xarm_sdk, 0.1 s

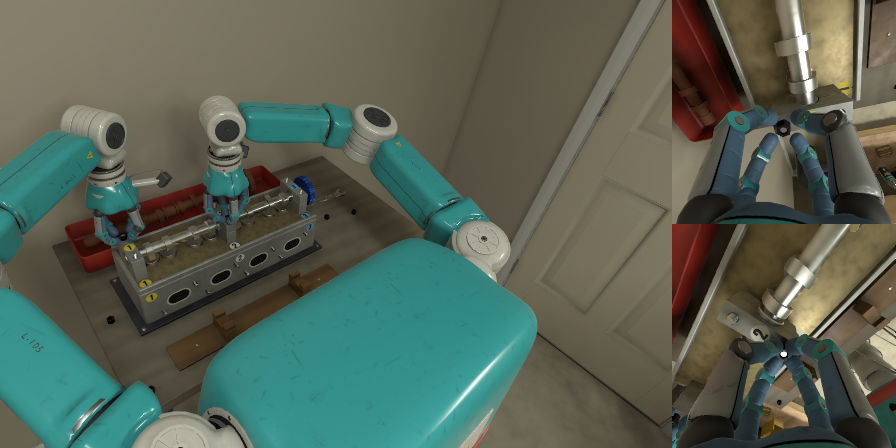R 469 -35 165, 0 -1 -100, -99 17 -1, 7, tips 0 -11 122, 11 0 122, 0 10 123, -11 0 122. L 530 151 166, 0 0 -100, -87 -49 0, 22, tips 0 18 124, 18 0 123, 0 -17 123, -18 0 124. Base. Camera -132 300 732, 52 -57 -64, -66 -74 12
right.set_servo_cartesian([468.9, -35.3, 164.8, -179.7, -0.2, -99.5])
right.set_gripper_position(49)
right.move_thumb(0.0, -10.8, 122.4)
right.move_index(11.1, 0.0, 122.3)
right.move_middle(0.0, 10.0, 122.7)
right.move_ring(-10.8, 0.0, 122.4)
left.set_servo_cartesian([529.8, 150.8, 165.6, -179.9, 0.1, -60.5])
left.set_gripper_position(148)
left.move_thumb(0.0, 17.9, 123.6)
left.move_index(17.6, 0.0, 123.4)
left.move_middle(0.0, -17.4, 123.2)
left.move_ring(-17.6, 0.0, 123.5)
base.move(0.0, 0.0, 0.0)

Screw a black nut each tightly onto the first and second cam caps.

right.set_servo_cartesian([468.9, -35.4, 164.6, -179.8, -0.3, -126.5])
right.set_gripper_position(0)
right.move_thumb(0.0, 4.5, 112.8)
right.move_index(-11.9, 0.0, 108.2)
right.move_middle(0.0, -14.0, 106.1)
right.move_ring(10.8, 0.0, 107.4)
left.set_servo_cartesian([529.7, 150.7, 165.3, -179.7, 0.0, -32.0])
left.set_gripper_position(146)
left.move_thumb(0.0, 17.2, 123.4)
left.move_index(17.3, 0.0, 123.2)
left.move_middle(0.0, -17.0, 123.1)
left.move_ring(-17.4, 0.0, 123.6)
